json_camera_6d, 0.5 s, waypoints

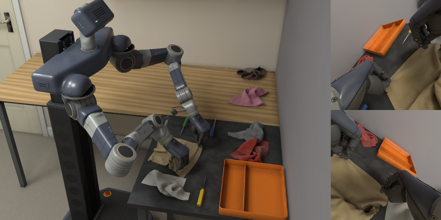R 69 236 1650, 6 82 56, 93 16 -33, 0, tips 16 59 116, 24 46 122, 4 48 122, -13 49 121, -28 51 109. L 160 156 1775, 0 87 49, -73 -34 60, 0, tips 15 -45 123, 21 -50 126, 6 -48 125, -12 -47 122, -28 -49 109. Base. Camera 1129, -1 -84 -54
{"right": {"position": [0.069, 0.236, 1.650], "rotation": [0.363, -0.545, 0.756, 0.930, 0.160, -0.332], "gripper": 0.000, "thumb": [0.016, 0.059, 0.116], "index": [0.024, 0.046, 0.122], "middle": [0.004, 0.048, 0.122], "ring": [-0.013, 0.049, 0.121], "little": [-0.028, 0.051, 0.109]}, "left": {"position": [0.160, 0.156, 1.775], "rotation": [-0.688, 0.355, -0.633, -0.726, -0.338, 0.599], "gripper": 0.000, "thumb": [0.015, -0.045, 0.123], "index": [0.021, -0.050, 0.126], "middle": [0.006, -0.048, 0.125], "ring": [-0.012, -0.047, 0.122], "little": [-0.028, -0.049, 0.109]}, "base": [0.000, 0.000, 0.000]}

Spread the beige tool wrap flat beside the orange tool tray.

{"right": {"position": [0.064, 0.210, 1.640], "rotation": [0.302, -0.555, 0.775, 0.952, 0.128, -0.279], "gripper": 0.000, "thumb": [0.017, 0.060, 0.116], "index": [0.020, 0.042, 0.120], "middle": [0.005, 0.046, 0.122], "ring": [-0.013, 0.051, 0.121], "little": [-0.028, 0.053, 0.109]}, "left": {"position": [0.149, 0.127, 1.770], "rotation": [-0.642, 0.376, -0.668, -0.767, -0.313, 0.560], "gripper": 0.000, "thumb": [0.020, -0.074, 0.106], "index": [0.019, -0.030, 0.116], "middle": [0.005, -0.039, 0.120], "ring": [-0.012, -0.048, 0.122], "little": [-0.027, -0.050, 0.109]}, "base": [0.000, 0.000, 0.000]}
